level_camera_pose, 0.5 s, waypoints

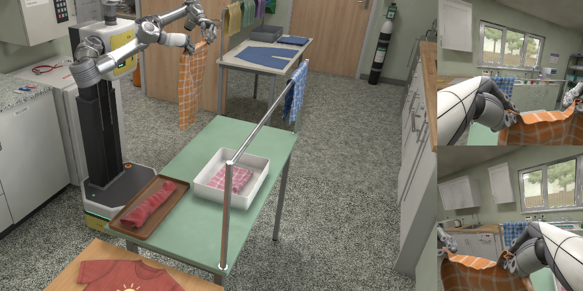R -114 538 1806, 47 66 58, 88 -29 -38, 0, tips 17 43 135, 26 55 136, 5 52 136, -12 51 132. L -42 538 1974, -10 66 -75, -88 29 37, 0, tips 17 -44 135, 26 -54 136, 6 -52 136, -11 -51 132. Base. Camera 1847, 2 51 86, 100 -4 0
R472635701547566558588471462000t500500500i500500500m500500500r500500500 L490634744490566425412529537000t500500500i500500500m500500500r500500500 B500500500

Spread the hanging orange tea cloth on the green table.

R471651702537570561590488459000t503529487i495482492m501490495 L489651744482570431408513537000t503471487i494517492m499509495r500499500
